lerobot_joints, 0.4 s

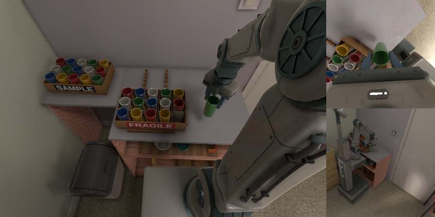R joints -3 1 -11 130 0 48 39, 390 -49 186, 1 -1 -100, -74 -68 0, 49. Torso joints 484. Base. Head 0 54. Camera -4 150 685, 58 0 -81, 0 -100 0
{"j1.pos": -2.6, "j2.pos": 1.0, "j3.pos": -10.9, "j4.pos": 130.5, "j5.pos": -0.2, "j6.pos": 48.1, "j7.pos": 39.4, "grip.pos": 45, "t1.pos": 483.5, "forward.pos": 0.0, "left.pos": 0.0, "turn_left.pos": 0.0, "pan.pos": 0.0, "tilt.pos": 54.4}

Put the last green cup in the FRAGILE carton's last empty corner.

{"j1.pos": -10.8, "j2.pos": 1.0, "j3.pos": -2.8, "j4.pos": 130.5, "j5.pos": -0.2, "j6.pos": 48.1, "j7.pos": 55.6, "grip.pos": 39, "t1.pos": 483.5, "forward.pos": 0.0, "left.pos": 0.0, "turn_left.pos": 0.0, "pan.pos": 0.0, "tilt.pos": 54.4}
